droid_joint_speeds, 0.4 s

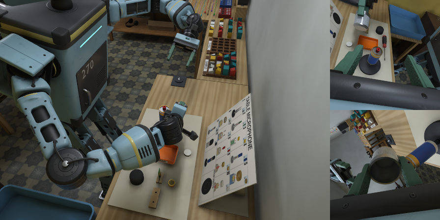R joints 73 44 -73 94 -54 48 -143, 477 -68 253, -2 90 -44, -25 -43 -87, 53. L joints 95 57 -88 100 -34 61 -67, 427 144 347, -19 -86 -47, -98 13 16, 80. Torso joints 501. Base. Camera 582 -687 889, -18 68 -71, 97 24 -2

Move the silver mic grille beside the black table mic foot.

[-0.50, -0.15, 0.43, 0.26, 0.58, -0.32, -0.15, 0.57, -0.76, -0.18, 0.37, 0.07, 0.82, -0.78, -0.29, 0.27, 0.001, 0.000, 0.000, 0.000]
